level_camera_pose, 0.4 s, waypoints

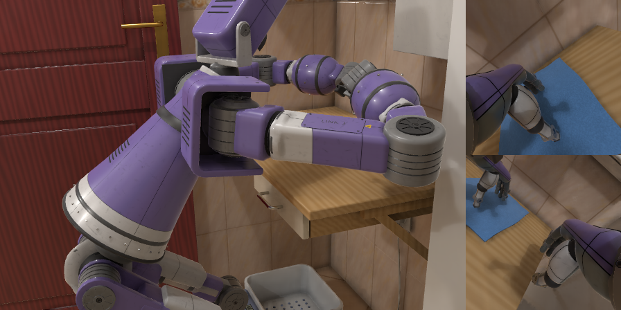R 375 381 1088, 10 99 5, 89 -12 44, 43, tips 15 18 124, 21 76 125, 4 76 125, -12 76 122. L 423 441 1328, 3 100 1, -96 3 -28, 82, tips 15 1 125, 21 -95 126, 4 -97 125, -12 -97 122. Base. Camera 1268, -2 33 94, 100 5 0
R594595522510599505589488544043t500500500i500500500m500500500r500500500 L606610582503600501404503472082t500500500i500500500m500500500r500500500 B500500500

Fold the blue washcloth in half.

R591599535508600503592491538042 L597608592500600500404500472067t500493500i500511499m500509500r500509500
